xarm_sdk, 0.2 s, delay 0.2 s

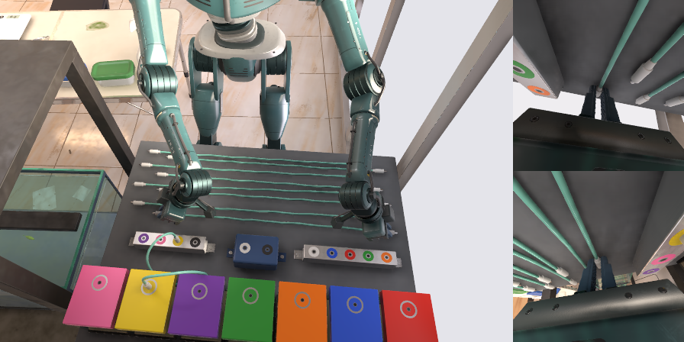R 553 -160 16, 0 -57 -82, 100 -1 1, 10. L 566 446 16, 3 58 -82, -100 3 -1, 10. Base. Camera 945 133 881, -53 -4 -85, -7 100 -1
right.set_servo_cartesian([553.0, -159.6, 15.6, 179.5, 34.6, 88.9])
right.set_gripper_position(80)
left.set_servo_cartesian([566.0, 445.9, 15.8, -179.2, 35.3, -91.3])
left.set_gripper_position(80)
base.move(0.0, 0.0, 0.0)

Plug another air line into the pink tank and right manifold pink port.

right.set_servo_cartesian([556.0, -154.0, 61.2, 173.2, 28.0, 80.1])
right.set_gripper_position(0)
left.set_servo_cartesian([569.6, 432.3, 74.2, -175.5, 26.6, -85.3])
left.set_gripper_position(0)
